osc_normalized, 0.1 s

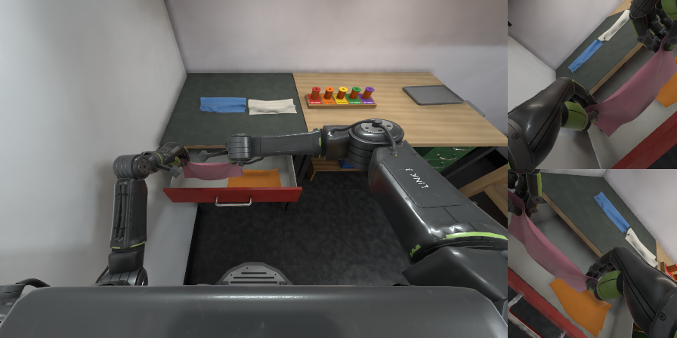R 509 76 870, 2 1 -100, 97 24 2, 0, tips 16 42 122, 21 57 124, 4 58 124, -12 53 122, -28 55 109. L 508 263 871, 23 -6 -97, -94 24 -24, 0, tips 15 -43 122, 22 -56 125, 4 -56 124, -12 -52 122, -28 -54 109. Base. Head 0 54. Camera 96 1 1407, 58 0 -81, 0 -100 0

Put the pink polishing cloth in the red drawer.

[-0.032, -0.006, -0.039, 0.000, 0.000, 0.000, 1.00, 0.000, 0.000, 0.000, 0.000, 0.000, 0.000, 0.000, 0.000, 0.000, 0.000, 0.000, 0.000, 0.000, 0.000, 0.000, -0.029, 0.002, -0.037, 0.000, 0.000, 0.000, 1.00, 0.000, 0.000, 0.000, 0.000, 0.000, 0.000, 0.000, 0.000, 0.000, 0.000, 0.000, 0.000, 0.000, 0.000, 0.000, 0.000, 0.000, 0.000, 0.000, 0.000]
